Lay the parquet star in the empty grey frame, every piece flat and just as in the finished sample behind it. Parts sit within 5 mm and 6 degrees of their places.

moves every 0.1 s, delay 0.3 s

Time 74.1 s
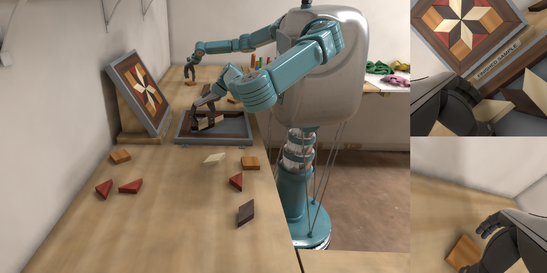C528 R474619680500600500444500583068t515506624i521588625m504588625e558560645 L498613496500600500600501505036t515480624i522430625m504429625e534559425

hold
hold
hold
L499501499
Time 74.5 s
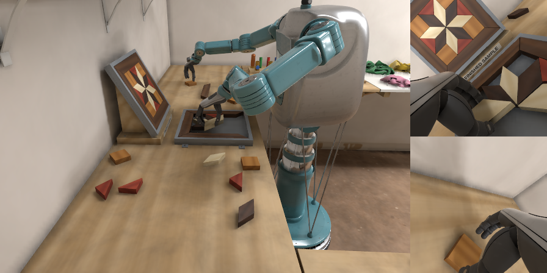C528 R474619680500600500444500583068t515506624i521588625m504588625e559560645 L504617501500600500600500495036t515480624i522430625m504429625e534561427

L499503499501499500500
L499506499
L499507500
L500510500
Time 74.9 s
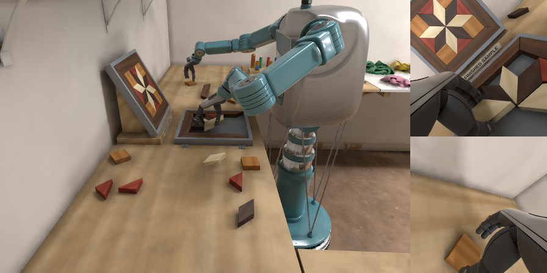C528 R474619680501600500444500583068t515506624i521588625m504588625e559560645 L503618501500600500600500496036t515480624i522430625m504429625e534562427

L500512500
L499510500
L499506501
L499503501
